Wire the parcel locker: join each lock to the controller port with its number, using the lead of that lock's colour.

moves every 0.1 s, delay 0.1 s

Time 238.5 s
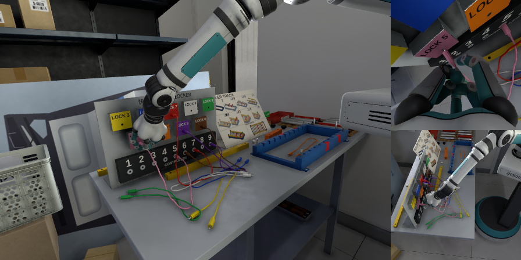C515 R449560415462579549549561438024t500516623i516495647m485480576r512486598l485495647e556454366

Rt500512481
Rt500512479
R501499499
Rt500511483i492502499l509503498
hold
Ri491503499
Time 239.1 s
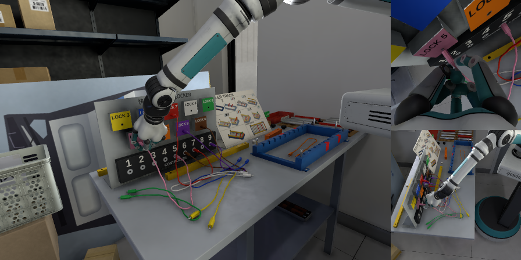C515 R449560415462579549549561438024t500516622i513496647m485480576r512486598l488496647e556454366

Rt500511482i495502499l506502499
Rt500512481i493502498l508502497
Rt500512479i490503496l512503495
Ri487503494l514503493
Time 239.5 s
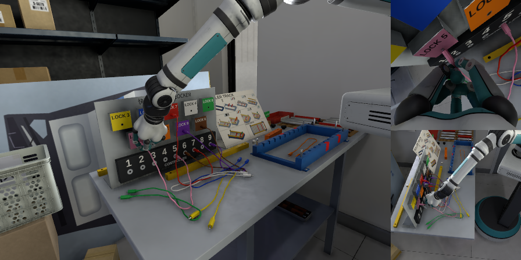C515 R449560415462579549549562438024t500516623i509498647m485480576r512485598l491498647e556454366

Rt500511483i485503491l516503490
Ri486502491l516501490
Ri487500492l515500491
hold
hold
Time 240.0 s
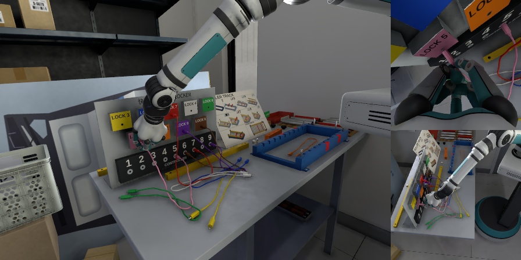C515 R449560415462579549549562438024t500516623i509498647m485480576r512485598l492498647e556454366

R499496501
R497493502
R495491504
R494490506
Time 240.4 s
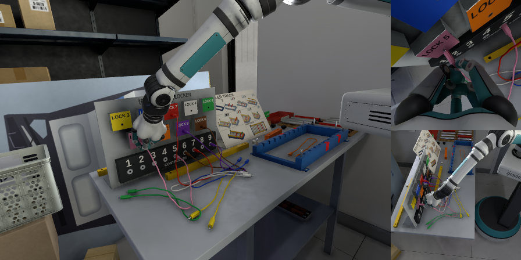C515 R448559415463579548549561438024t500516622i509501647m485480576r512486598l492501647e556455366

R494491507
R494493509
R494494511t500512481i496493499l503492499
R494495512t500512480i494488499l504487499
